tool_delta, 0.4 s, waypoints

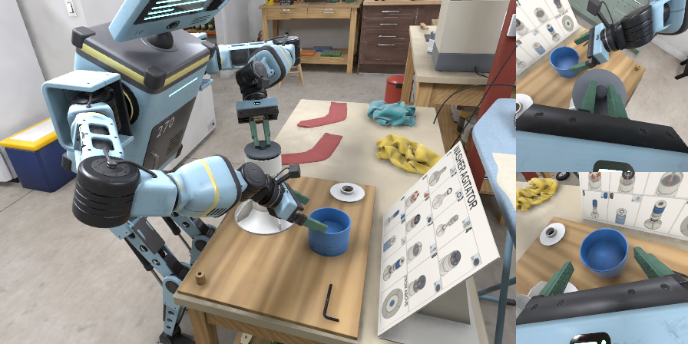R 110 561 725, 76 61 20, 25 0 -97, 110. L -10 428 869, 11 67 -74, -99 1 -13, 20. Camera 1443, -3 51 86, 100 5 0

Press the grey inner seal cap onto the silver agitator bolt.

R500500500 L497500503500499501488
